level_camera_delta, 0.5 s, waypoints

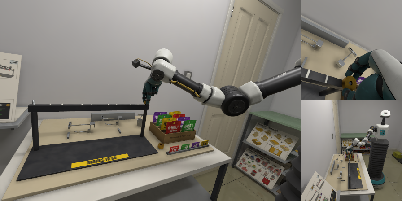R 5 167 659, 0 100 -1, -22 1 97, 21, tips 15 30 124, 24 66 125, 6 66 125, -10 43 56, -22 42 51. Base. Camera 1230, 3 24 97, 99 -14 0

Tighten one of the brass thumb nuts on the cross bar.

R502498501501557499506t500496500i500504500m500504500r500500500l500500500 B500500500
